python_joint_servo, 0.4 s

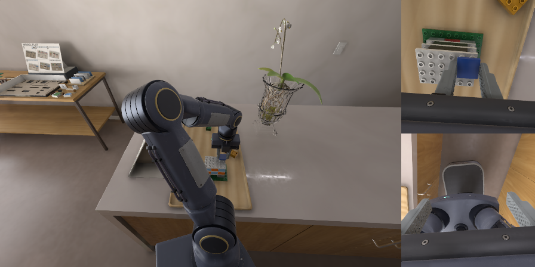R joints -41 18 1 61 -17 114 36, 368 -78 444, 0 0 -100, 0 -100 0, 110. L joints -20 -18 -65 119 -36 59 42, 194 478 119, 0 0 -100, 95 -31 0, 31. Torso joints 583. Base. Head 76 44. Camera -9 81 681, 17 70 -70, 97 -24 0
right.servo_j([-0.714, 0.312, 0.011, 1.058, -0.289, 1.994, 0.636])
right.gripper.move(0.110)
left.servo_j([-0.348, -0.312, -1.134, 2.069, -0.620, 1.029, 0.735])
left.gripper.move(0.031)
torso.move(0.583)
base.move(0.000, 0.000, 0.000)
head.move(1.326, 0.769)

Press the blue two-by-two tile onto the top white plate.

left.servo_j([-0.407, -0.273, -1.247, 2.074, -0.585, 0.977, 0.689])
left.gripper.move(0.001)
